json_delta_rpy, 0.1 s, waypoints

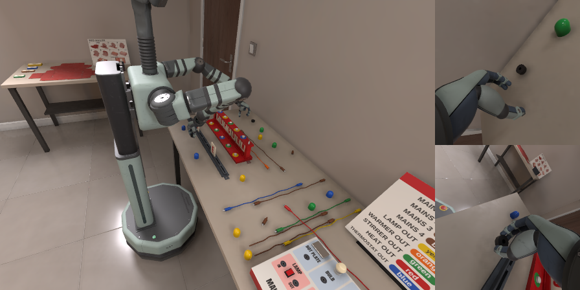R 254 38 47, 0 0 -100, -17 99 0, 20, tips 13 21 104, 20 53 106, 5 53 106, -8 34 53. L 687 171 42, 0 -1 -100, -100 1 0, 53, tips 13 -6 105, 20 -71 106, 6 -72 105, -9 -34 56. Base. Camera -52 -903 714, 36 71 -60, 91 -41 7

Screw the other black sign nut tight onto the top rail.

{"right": {"position": {"x": 13.9, "y": -19.0, "z": 10.0}, "rotation": {"roll": 0.0, "pitch": -0.4, "yaw": -0.1}, "grip": 0.07, "thumb": {"thumb_x": 1.3, "thumb_y": 18.4, "thumb_z": -5.4}, "index": {"index_x": -0.6, "index_y": -9.2, "index_z": -3.0}, "middle": {"middle_x": 0.1, "middle_y": -11.0, "middle_z": -5.0}, "ring": {"ring_x": 0.0, "ring_y": 0.0, "ring_z": -1.7}}, "left": {"position": {"x": 0.8, "y": -0.2, "z": 0.3}, "rotation": {"roll": -0.1, "pitch": 0.1, "yaw": 0.0}, "thumb": {"thumb_x": -0.2, "thumb_y": 0.1, "thumb_z": 0.0}, "index": {"index_x": 0.9, "index_y": -0.4, "index_z": 0.0}, "middle": {"middle_x": 0.0, "middle_y": -0.2, "middle_z": 0.0}, "ring": {"ring_x": 0.0, "ring_y": 0.0, "ring_z": -0.6}}, "base": {"forward": -0.1, "left": 0.1, "turn_left": 0.0}}
